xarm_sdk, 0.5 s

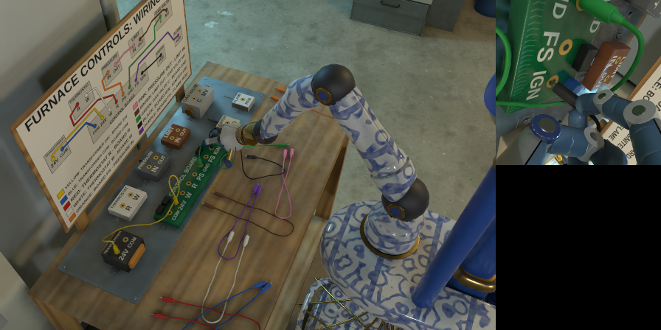R 667 -118 906, 77 -11 -62, 61 -11 78, 13, tips 0 29 102, 7 3 143, -7 4 142. Base. Camera 127 798 2071, 26 -58 -77, -91 -42 1
arm.set_servo_cartesian([666.5, -117.6, 906.0, 128.6, -1.3, 81.2])
arm.set_gripper_position(79)
arm.move_thumb(0.0, 28.7, 101.6)
arm.move_index(6.8, 2.6, 142.6)
arm.move_middle(-6.9, 3.8, 141.9)
base.move(0.0, 0.0, 0.0)

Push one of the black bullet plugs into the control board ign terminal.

arm.set_servo_cartesian([661.3, -116.7, 888.2, 129.1, -1.3, 81.1])
arm.set_gripper_position(32)
arm.move_thumb(0.0, 28.6, 100.9)
arm.move_index(-8.2, -2.2, 133.4)
arm.move_middle(6.9, -2.0, 132.9)
